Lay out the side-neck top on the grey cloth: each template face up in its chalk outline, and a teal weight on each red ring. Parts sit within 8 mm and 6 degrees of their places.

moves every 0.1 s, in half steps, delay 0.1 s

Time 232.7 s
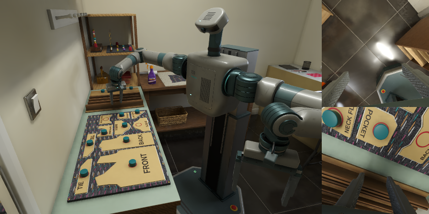C526 R416651583485593532411501455054e464577637 L573630358500600500408500540128e657573364

R407498678512500508500
R407498678512500508500
R408498677512500508500
R406496676512500508500e523504513 Le499500497
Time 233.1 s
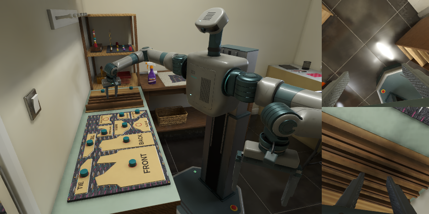C526 R402651610482591537411501455054e474577643 L573630358500600500408500540128e657573364

R406496676512500508500
R406496676510500507500
R406496674510498507500
R410498669512498508500
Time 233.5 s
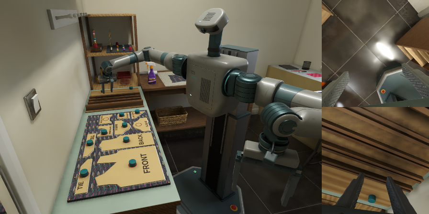C526 R387651637480589542410501456054e476577645 L573630358500600500408500540128e657573364

R415502658512498508500
R426510636510500507500
R438516611508500507500
R457522579
